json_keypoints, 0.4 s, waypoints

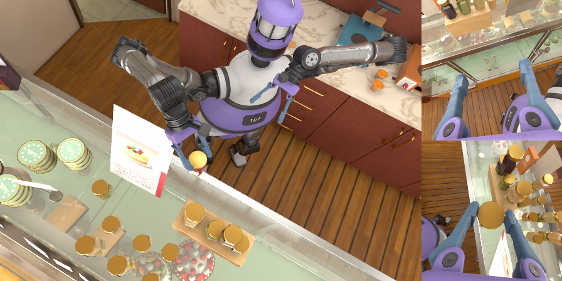R 422 -368 1482, 59 25 -77, 39 -92 1, 50. L 283 -82 1391, 45 -66 -60, -78 -62 9, 100. Camera 663 -476 2248, -34 19 -92, 27 96 10
{"right": {"points": [350.7, -397.7, 1574.2, 408.0, -336.3, 1481.8, 435.4, -400.2, 1482.5]}, "left": {"points": [228.3, -3.3, 1463.0, 236.1, -119.3, 1396.1, 329.6, -44.8, 1385.6]}}

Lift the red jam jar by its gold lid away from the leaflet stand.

{"right": {"points": [228.1, -290.4, 1510.0, 298.3, -247.7, 1417.6, 309.2, -306.6, 1418.1]}, "left": {"points": [224.2, -9.7, 1398.2, 199.6, -138.0, 1367.3, 313.8, -101.9, 1359.7]}}
